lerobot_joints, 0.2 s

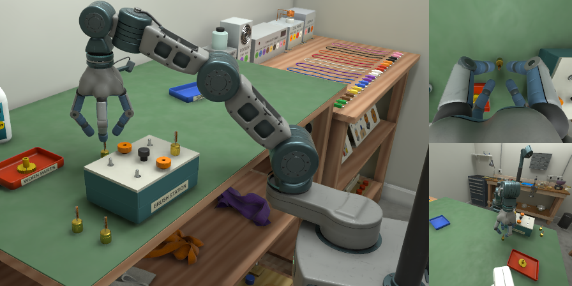R joints 17 -30 38 36 0 106 -102, 663 60 1140, 1 0 -100, -43 90 0, 40, tips 0 -29 157, 29 0 157, 0 30 157, -30 0 157. Torso joints 592. Base. Camera 150 1064 1653, 21 -87 -44, -97 -26 5
{"j1.pos": 16.6, "j2.pos": -30.3, "j3.pos": 37.8, "j4.pos": 36.2, "j5.pos": -0.2, "j6.pos": 105.7, "j7.pos": -101.7, "grip.pos": 25, "thumb_x.pos": 0.0, "thumb_y.pos": -29.4, "thumb_z.pos": 157.0, "index_x.pos": 29.4, "index_y.pos": 0.0, "index_z.pos": 157.2, "middle_x.pos": 0.0, "middle_y.pos": 29.8, "middle_z.pos": 157.4, "ring_x.pos": -30.0, "ring_y.pos": 0.0, "ring_z.pos": 157.0, "t1.pos": 591.7, "forward.pos": 0.0, "left.pos": 0.0, "turn_left.pos": 0.0}

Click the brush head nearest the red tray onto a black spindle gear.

{"j1.pos": 17.1, "j2.pos": -30.9, "j3.pos": 37.6, "j4.pos": 36.9, "j5.pos": -1.4, "j6.pos": 104.3, "j7.pos": -100.5, "grip.pos": 25, "thumb_x.pos": 0.0, "thumb_y.pos": -29.5, "thumb_z.pos": 157.0, "index_x.pos": 29.5, "index_y.pos": 0.0, "index_z.pos": 157.1, "middle_x.pos": 0.0, "middle_y.pos": 29.3, "middle_z.pos": 157.4, "ring_x.pos": -30.1, "ring_y.pos": 0.0, "ring_z.pos": 157.0, "t1.pos": 591.8, "forward.pos": 0.0, "left.pos": 0.0, "turn_left.pos": 0.0}
